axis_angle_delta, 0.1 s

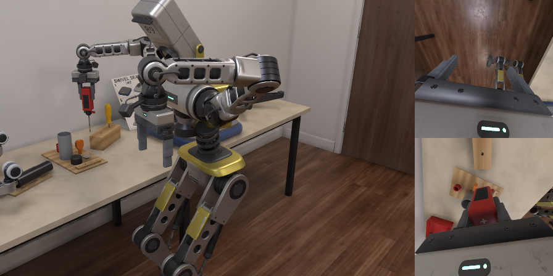R 175 -601 946, 1 1 -100, -76 65 0, 42. L 388 382 1087, 0 0 -100, 0 -100 0, 110. Base. Camera 872 1235 1528, -56 -74 -38, -80 60 2

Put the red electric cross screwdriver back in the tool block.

right position: -4.0 -3.0 0.1; rotation: -0.11 0.09 -0.99 5.0; gripper: 3.2
left position: 0.0 0.0 0.0
base: 0.0 0.0 0.0
